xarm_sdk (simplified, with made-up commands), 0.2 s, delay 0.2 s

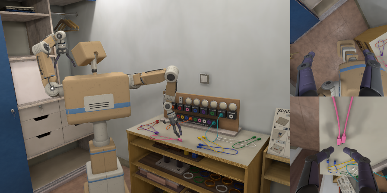R -137 -567 54, -26 -27 -93, 71 -70 0, 24, tips 0 -20 146, 0 20 147. L 332 197 588, 15 -1 -99, 0 -100 1, 126, tips 0 75 146, 0 -74 147. Base. Camera -1587 128 741, 93 -28 -23, -30 -95 -5
right.set_servo_cartesian([-137.0, -567.1, 54.0, 179.8, 22.2, 45.2])
right.set_gripper_position(160)
right.move_thumb(0.0, -20.1, 146.3)
right.move_index(0.0, 20.2, 146.5)
left.set_servo_cartesian([332.4, 197.4, 588.4, 179.7, -8.9, -0.1])
left.set_gripper_position(850)
left.move_thumb(0.0, 74.6, 146.0)
left.move_index(0.0, -74.1, 146.5)
base.move(0.0, 0.0, 0.0)

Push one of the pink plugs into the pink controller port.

right.set_servo_cartesian([-126.0, -557.0, 47.8, 180.1, 22.2, 45.3])
right.set_gripper_position(84)
right.move_thumb(0.0, -14.1, 146.3)
right.move_index(0.0, 15.2, 146.5)
left.set_servo_cartesian([332.1, 197.2, 588.2, 179.7, -8.9, -0.1])
